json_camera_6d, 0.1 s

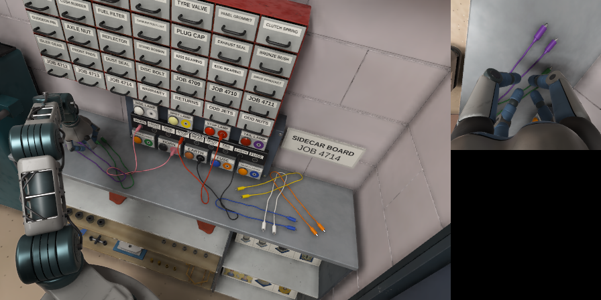R -562 -27 1156, -7 48 87, 62 -66 42, 34, tips 0 -26 157, 20 0 157, 0 27 157, -20 0 157. Base. Camera 1644, 14 -70 -70
{"arm": {"position": [-0.562, -0.027, 1.156], "rotation": [-0.779, -0.574, 0.251, 0.622, -0.662, 0.417], "gripper": 0.034, "thumb": [0.000, -0.026, 0.157], "index": [0.020, 0.000, 0.157], "middle": [0.000, 0.027, 0.157], "ring": [-0.020, 0.000, 0.157]}, "base": [0.000, 0.000, 0.000]}

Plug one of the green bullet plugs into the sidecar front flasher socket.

{"arm": {"position": [-0.562, -0.026, 1.155], "rotation": [-0.780, -0.574, 0.250, 0.622, -0.664, 0.415], "gripper": 0.034, "thumb": [0.000, -0.026, 0.157], "index": [0.021, 0.000, 0.158], "middle": [0.000, 0.027, 0.157], "ring": [-0.020, 0.000, 0.158]}, "base": [0.016, 0.000, 0.000]}
